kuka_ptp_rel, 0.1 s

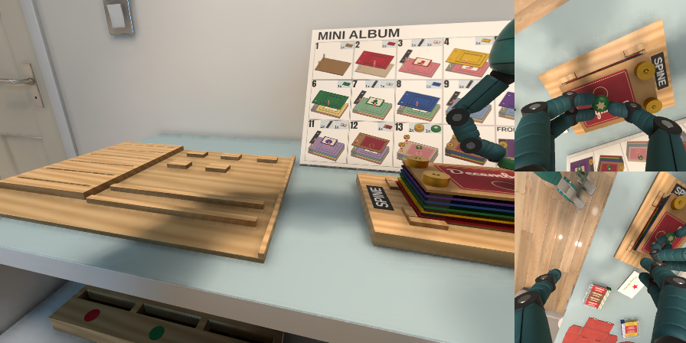R joints 106 74 -66 116 106 -95 27, 422 -195 1029, 1 0 -100, 75 66 1, 114, tips 0 -66 146, 12 65 147, -12 65 147. L joints 109 22 -73 69 91 -91 -32, 518 -71 939, 1 -1 -100, 20 98 -1, 15, tips 0 18 129, 12 -14 131, -12 -14 131. Torso joints 441. Base. Head 30 21. Camera 185 46 1019, 81 47 -36, 50 -87 0

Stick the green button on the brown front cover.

R: GRIP(113.5)
L: PTP_REL {A1 -0.56, A2 -0.14, A3 -0.20, A4 0.15, A5 -0.44, A6 0.42, A7 0.33}
L: GRIP(0.2)
